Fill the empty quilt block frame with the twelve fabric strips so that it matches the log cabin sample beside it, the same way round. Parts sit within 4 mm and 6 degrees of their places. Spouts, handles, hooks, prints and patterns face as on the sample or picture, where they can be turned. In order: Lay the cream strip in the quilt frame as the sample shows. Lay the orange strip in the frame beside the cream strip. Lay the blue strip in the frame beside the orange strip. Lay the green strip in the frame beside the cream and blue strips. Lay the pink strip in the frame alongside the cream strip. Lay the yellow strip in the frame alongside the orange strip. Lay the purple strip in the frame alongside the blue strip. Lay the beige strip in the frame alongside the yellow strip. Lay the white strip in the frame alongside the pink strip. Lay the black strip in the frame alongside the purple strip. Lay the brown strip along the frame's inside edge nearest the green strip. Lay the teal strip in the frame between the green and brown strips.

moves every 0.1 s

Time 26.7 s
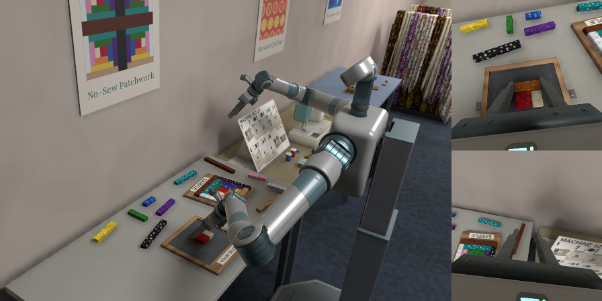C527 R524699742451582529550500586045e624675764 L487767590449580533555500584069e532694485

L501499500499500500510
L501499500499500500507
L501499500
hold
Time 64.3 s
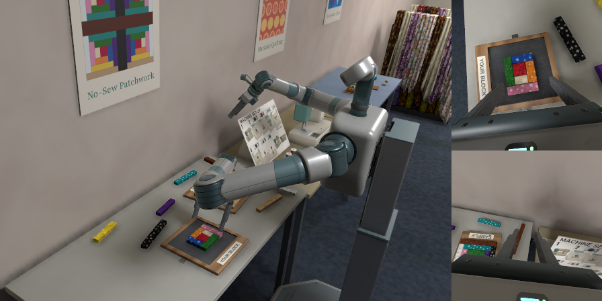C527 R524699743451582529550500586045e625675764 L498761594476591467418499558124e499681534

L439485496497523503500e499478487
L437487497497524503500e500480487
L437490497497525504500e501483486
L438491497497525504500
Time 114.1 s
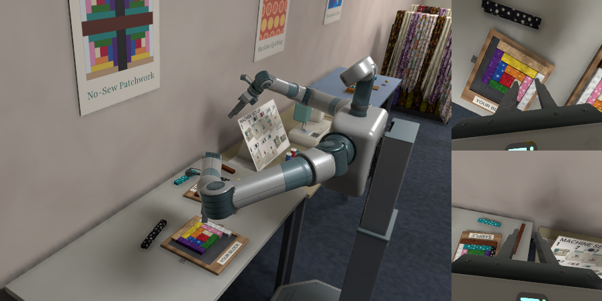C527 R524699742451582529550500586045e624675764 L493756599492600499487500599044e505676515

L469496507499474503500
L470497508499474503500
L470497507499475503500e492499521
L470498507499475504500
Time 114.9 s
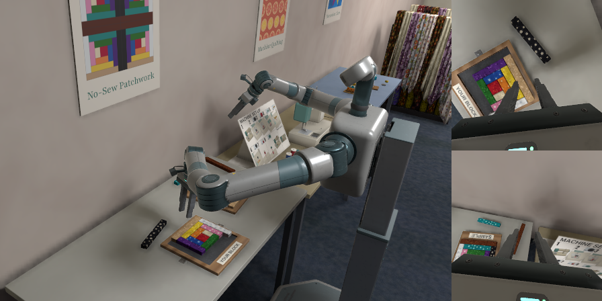C527 R524699742451582529550500586045e624675764 L473755603489599491436500577044e501677527

L469500508498474503500
L468501507498475502500
L468502507498475502500
L468504507497476502500
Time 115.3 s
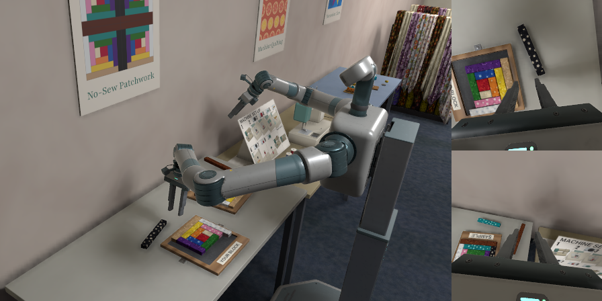C527 R524699742451582529550500586045e624675764 L463756605491599486417500556044e498678535

L469506507497478502500
L472510507498482502500
L476514507499487502500
L484517505
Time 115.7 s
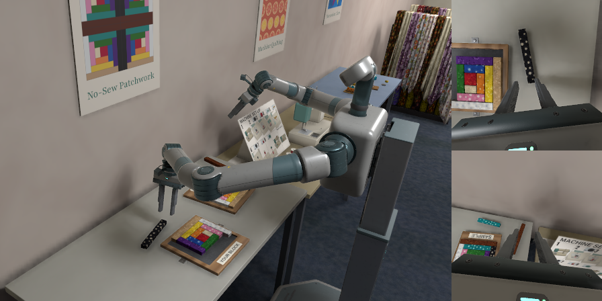C527 R524699743451582529550500586045e624675764 L453759608493598482407500537044e497680545

L491518502
L497515501
L499510499
hold
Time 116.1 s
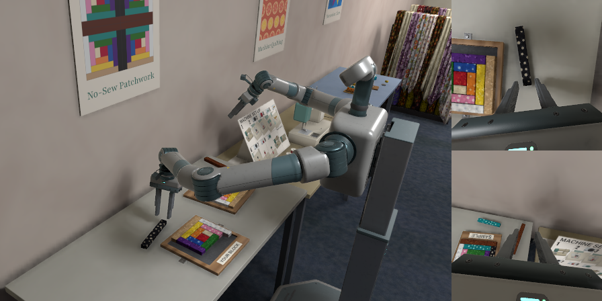C527 R524699742451582529550500586045e625675764 L451764608493598481406500534044e497682548

L501502500500500500500
hold
hold
hold
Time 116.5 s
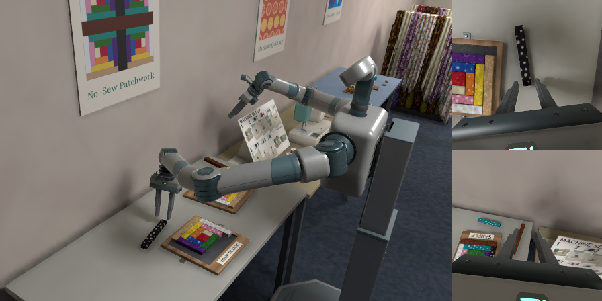C527 R524699742451582529550500586045e625675764 L451765608493598481406500534044e497683548

L501505499
L501510499
L501515498
L501515499
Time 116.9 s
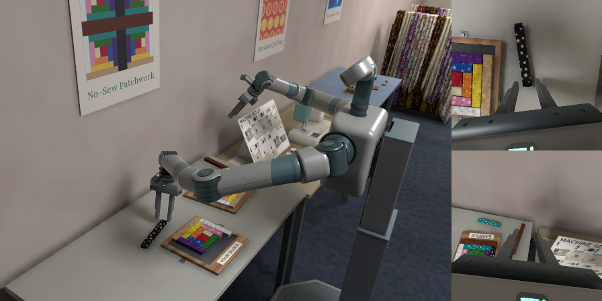C527 R524699742451582529550500586045e625675764 L451768608493598481406500534044e498684548

L501511499
L501507500
hold
hold
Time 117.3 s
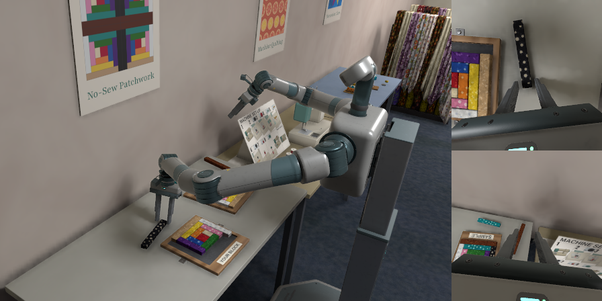C527 R524699742451582529550500586045e625675764 L451771608493598481406500534044e498686549

L501500499
L501499499500500500478
hold
hold
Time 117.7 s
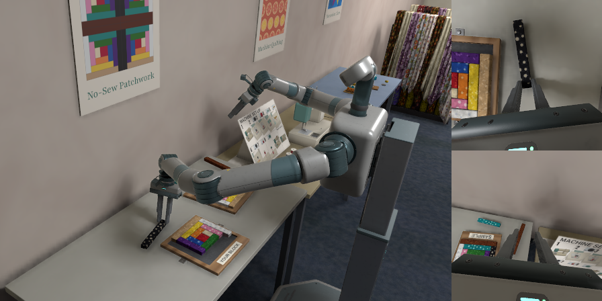C527 R524699742451582529550500586045e625675764 L451771608493598481406500534026e498686549

hold
hold
L501499500500500500495
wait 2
L501491499
L502482498
L506473493500504501500e497483489
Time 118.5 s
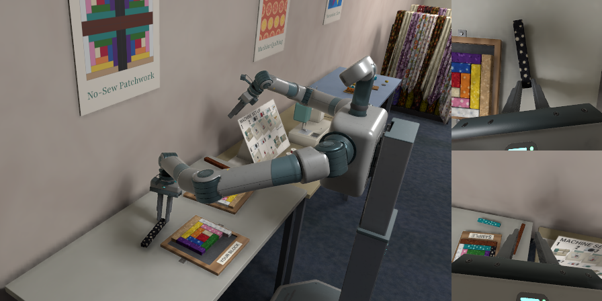C527 R524699743451582529550500586045e625675764 L451768608493598481406500534026e498685548

L511470486500508501500e498481479
L516472479499515500500e501483469
L519477474499520499500e504487463
L520483473499524499500e506490462
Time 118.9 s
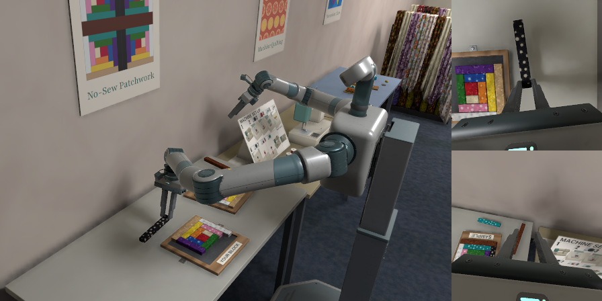C527 R524699742451582529550500586045e625675764 L455760602489598482413499549026e498679539

L520487473500525499500e507491462
L520490473500525499500e508491463
L521491473500525500500
L521491474500526500500
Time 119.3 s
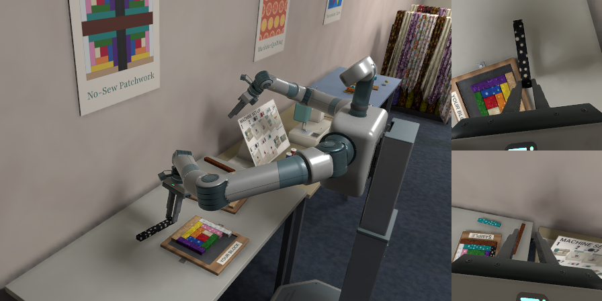C527 R524699742451582529550500586045e625675764 L462757594485598486430500571026e501676526

L520492475500526500500
L520493475499526500500
L520494475499526499500
L520495475500526499500
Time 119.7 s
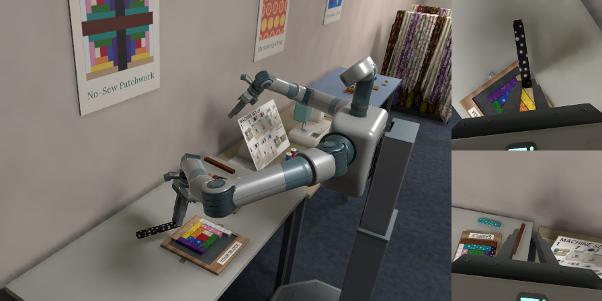C527 R524699742451582529550500586045e624675764 L468755586481598490453500588026e505674514

L520495475500525499500
L521495474500525500500
L521496475500525500500
L521496475500526500500
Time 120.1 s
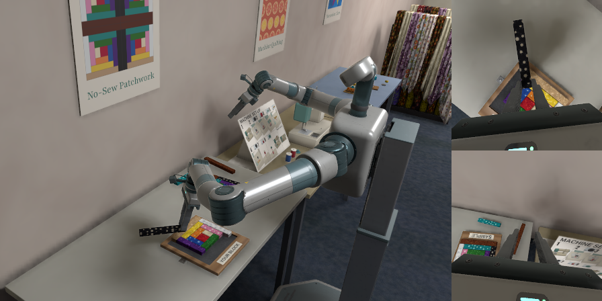C527 R524699742451582529550500586045e624675764 L474754578480598496479500598026e512672502

L521497475500526500500
L521497475500526500500
L522498474500526500500
L522499474500526500500
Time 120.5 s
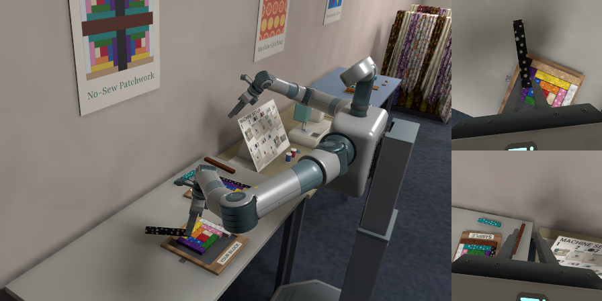C527 R524699742451582529550500586045e624675764 L480754570479598501508500600026e519670491

L522499474500525500500
L522500474499525500500
L523501473499525500500
L523503473500525500500
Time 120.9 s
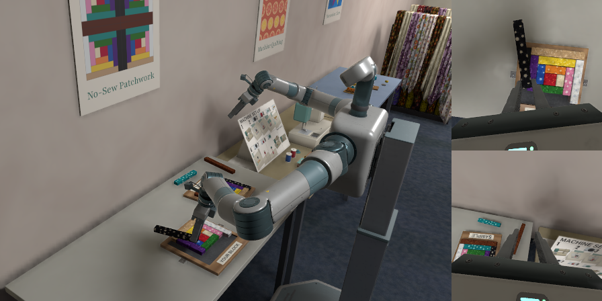C527 R524699742451582529550500586045e624675764 L487754562480598506535501594026e529667482

L523505473500523499500
L521509475500518499500
L519513478500513500500
L513517485
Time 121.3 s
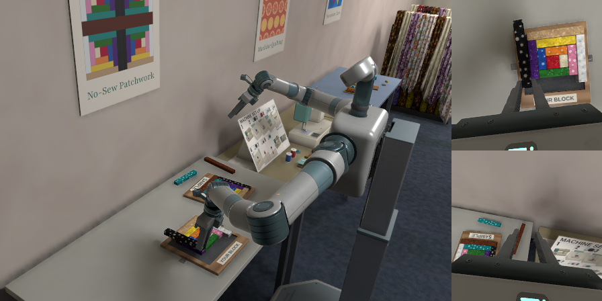C527 R524699742451582529550500586045e624675764 L494757555482598511552500585026e538665474

L508517492
L504514497
L502510499
hold
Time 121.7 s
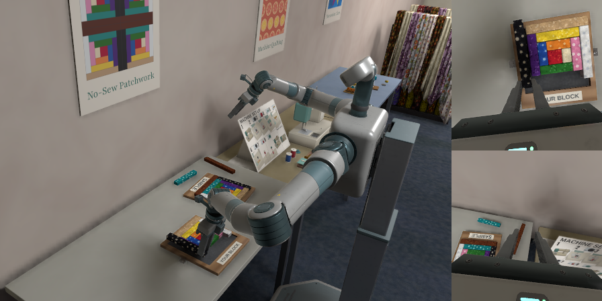C527 R524699742451582529550500586045e624675764 L495762553482598511554500584026e539665473

hold
hold
hold
L501501501
L501503501500501500500
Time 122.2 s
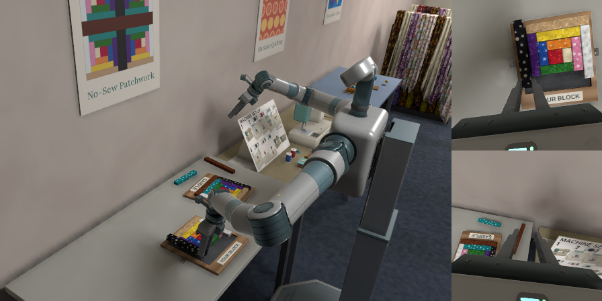C527 R524699742451582529550500586045e624675764 L495763553482598511554500584026e539665473

L501506501
L501508500
L502509501500500500500
L503509502
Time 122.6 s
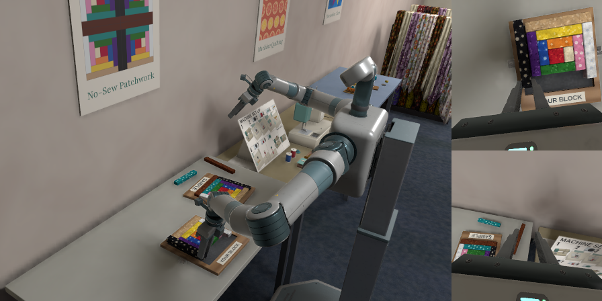C527 R524699742451582529550500586045e624675764 L495765553483598511554500584026e538666474

L503509502
L502508501
L501506501
L500504501
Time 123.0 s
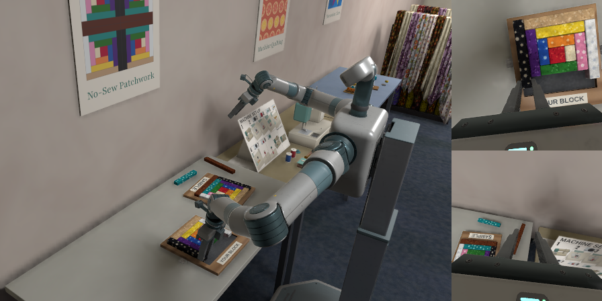C527 R524699742451582529550500586045e624675764 L495768554483598511554500584026e537667475

hold
hold
hold
hold
L501499500500500500510
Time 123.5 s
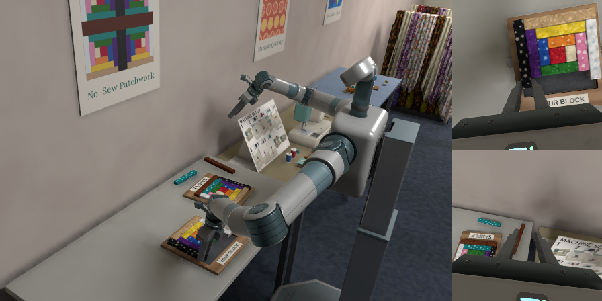C527 R524699742451582529550500586045e624675764 L495769554483598511554500584026e536667475

L501499500500500500507
hold
hold
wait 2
R500507498500501500500 L501491500
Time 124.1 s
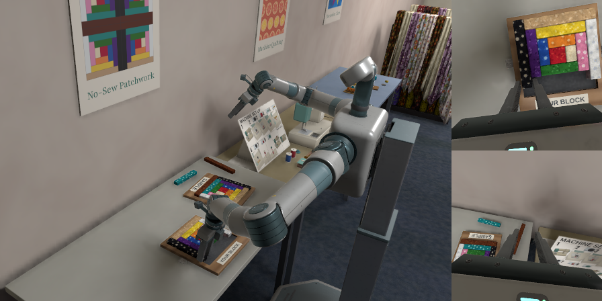C527 R524699742451582529550500586045e624675764 L495769554483598511554500584033e536667475

R498515496500503500500 L499482500
R496529493501505501500 L492471500501497502500
R495540492501506501500 L482464500502494504517
R495552490501507501500 L469464501504488507500
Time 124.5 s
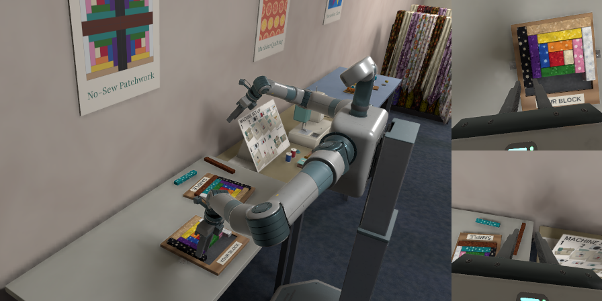C527 R522706740452582531554500584045e623679763 L493762554481598511552500585042e538665474

R494561490500508501500 L459467500505484509500
R494567489500508501500 L451472500505480511500
R494570490500508501500e493537486 L448477499505479512500
R495570491501507501500 L445480499505479513500
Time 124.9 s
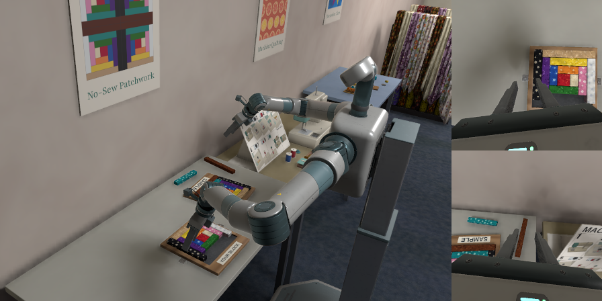C527 R520726737454581536561500579045e620691759 L478753553469594511535500594050e538664474

R496570491501506501500 L443482498504479514500e484502512
R497568493 L440484498503479514500e480503517
R498564494500503501500 L436485497502479514500
R500555497 L432486497501480514500
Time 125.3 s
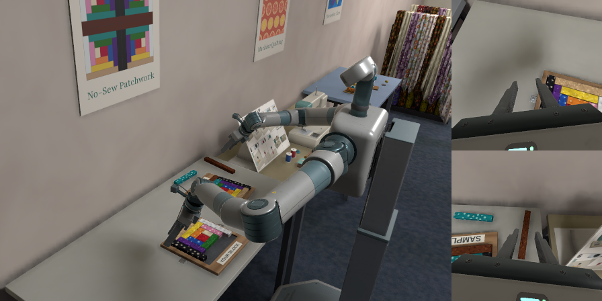C527 R518748735456581539565500576045e620702754 L459748552454588506513500599050e533665478

R501545498 L431487497501482513500
R501534499 L437488497500487510500
R501525499 L446491498500491506500
R501517500 L460493498
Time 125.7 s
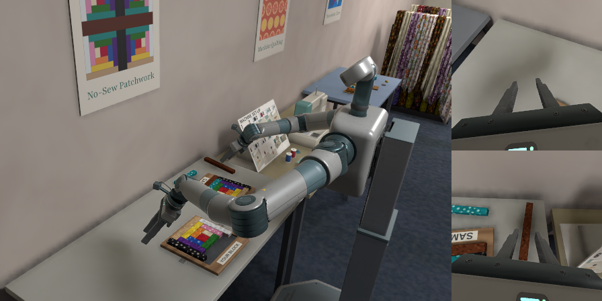C527 R518761734456581539566500575045e621708751 L439745551444583498496500600050e525668485

R501510500 L472495499500498502500
L485496500
R502502500
hold
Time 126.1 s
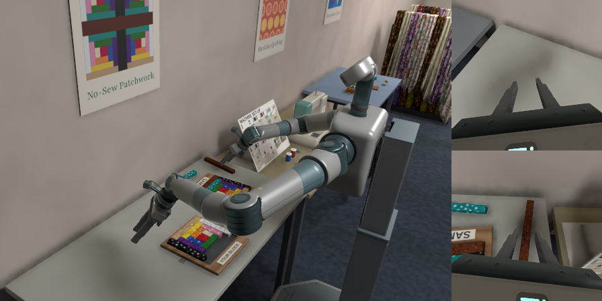C527 R518764734456581539566500575045e622709751 L431744550443582497494500600050e522668488

hold
hold
R501505501
R502511501
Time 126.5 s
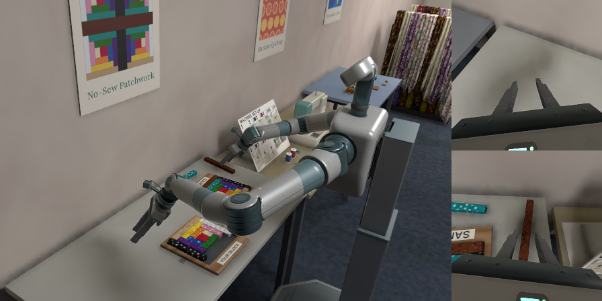C527 R518764734456581539566500575045e622710751 L431744550443582497494500600050e522668488

R502515500
R502515500
R502511500500499500500
R502507500
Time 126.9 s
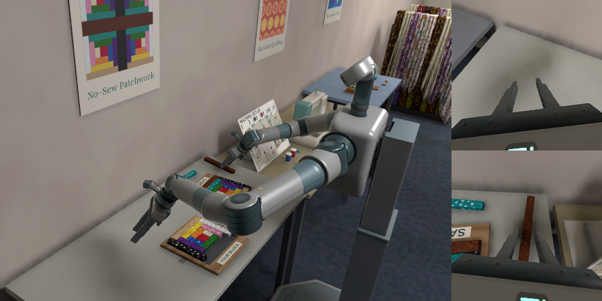C527 R518769734455581539566500575045e623712750 L431744551443582497494500600050e522668488

hold
R501501500
hold
R501500500500500500478
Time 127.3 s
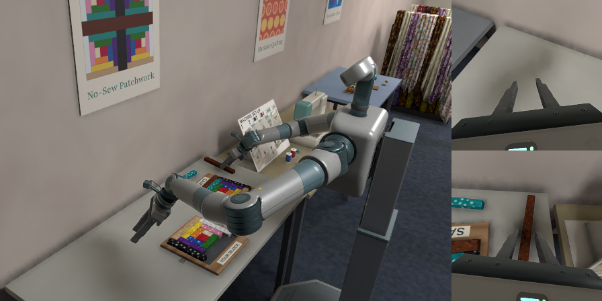C527 R518770734455581539565500576045e623712750 L431744550443582497494500600050e522668488

hold
hold
R501499500500500500495
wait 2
R501491501
R501482498
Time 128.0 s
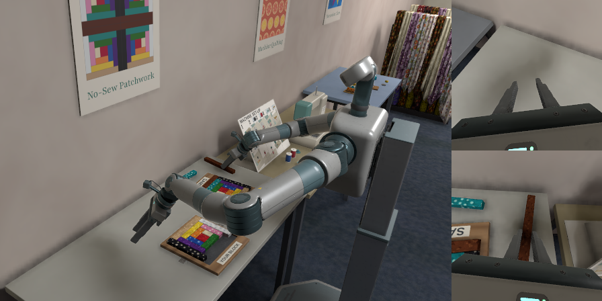C527 R518769734456581539565500576026e623712750 L431744550443582497494500600050e522668488

R501474487500498500500
R500472472500494500500e488490501
R498474452500488500500e484493497 Le497497503
R497478437500483500500e481495494
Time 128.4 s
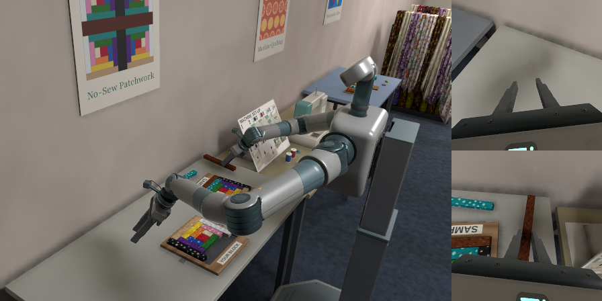C527 R518762727454581536561500579026e620709750 L431744550443582497494500600050e522668488

R497483427500478500500
R496486423500476500500
R496488422500474500500
R497490422499474500500
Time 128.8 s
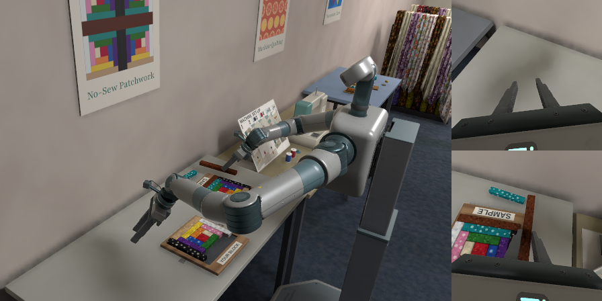C527 R517757704446581525541499591026e614709747 L431744550443582497494500600050e522667488

R497491422499473500500e476500486
R498492422499473500500e474499485
R498493423500473500500e472498483
R498494423500474500500e471499481
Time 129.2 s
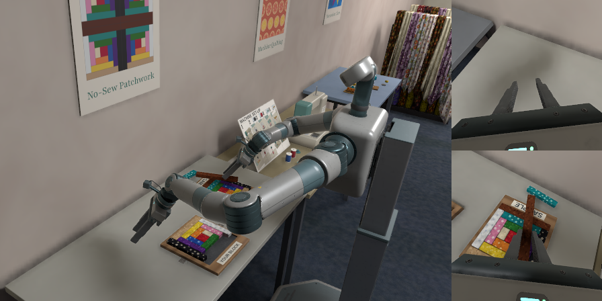C527 R516754680442581508513499599026e606709742 L431744550443582497494500600050e522667488

R499494423499474500500e470499479
R499495423499474500500e469498477
R500495423499473500500
R500495423499473500500
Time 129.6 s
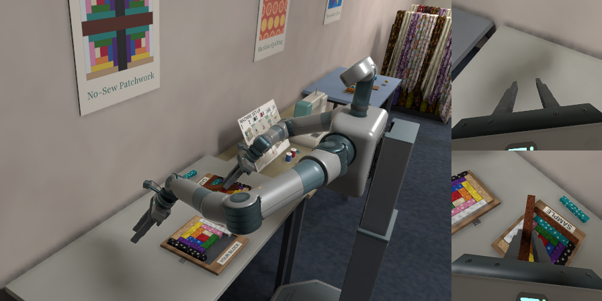C527 R516753655442581491484500599026e596709735 L431744550443582497494500600050e522668488

R500497423500473500500
R500497423500474500500e466495468
R501497422500474501500e466494466
R501498422499474500500e466492464
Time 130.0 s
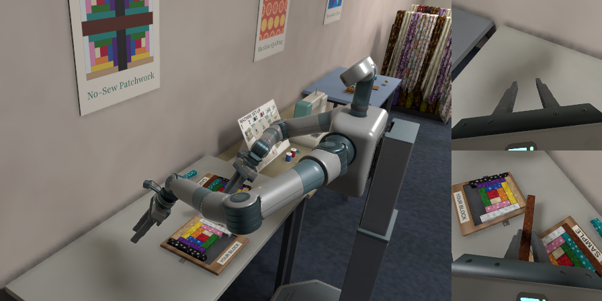C527 R516753634446581477460499592026e586708724 L431744550443582497494500600050e522667488

R501498421499473500500
R502499421499474500500
R502500421499474500500
R502502422499476501500
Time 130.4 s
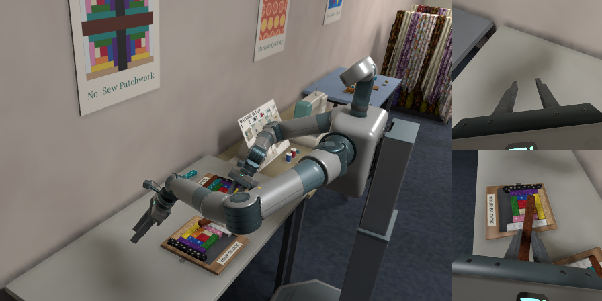C527 R517753606457581461433500574026e576706711 L431744550443582497494500600050e522667488

R502504426500478501500
R502505431500481501500e476495450
R502508442500486500500e482498456
R501511456499491500500e488502464
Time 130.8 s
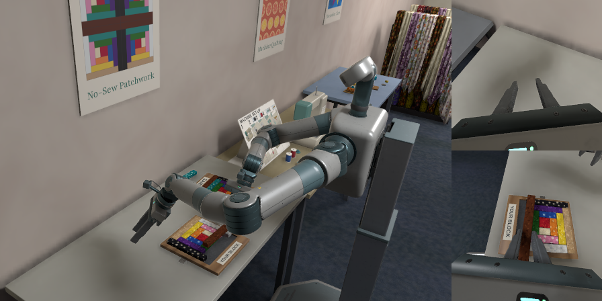C527 R517755583466581453418500558026e568704695 L431744550443582497494500600050e522667488

R501514473
R501516487
R501514496 L501498501
R501510499
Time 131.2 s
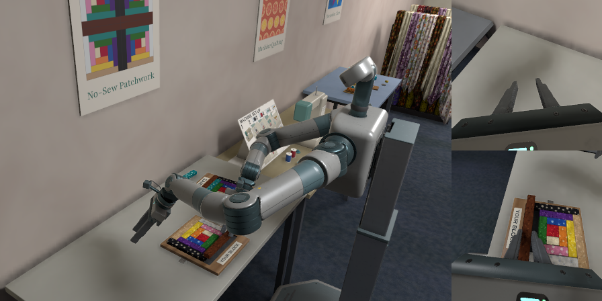C527 R517760576468581451416500554026e568707690 L431744550443582497494500600050e522668488

hold
hold
hold
hold
R504501501501500500500
